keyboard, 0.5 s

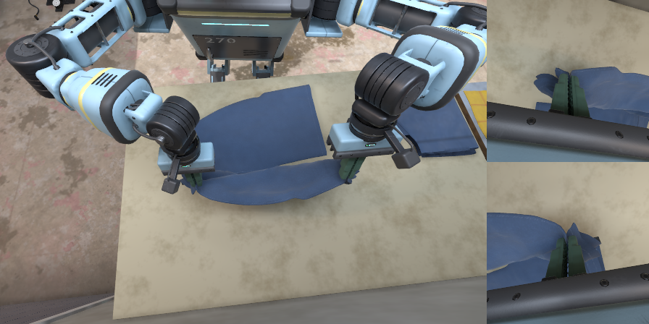R -115 570 165, 3 98 -22, -100 1 -9, 4. L 221 483 160, 3 94 -34, -100 0 -10, 3. Base. Camera 739, 0 94 35, 100 0 0

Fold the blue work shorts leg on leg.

R> a3 r9 w41 k2 l1 x2 L> a7 r14 w65 k1 x1
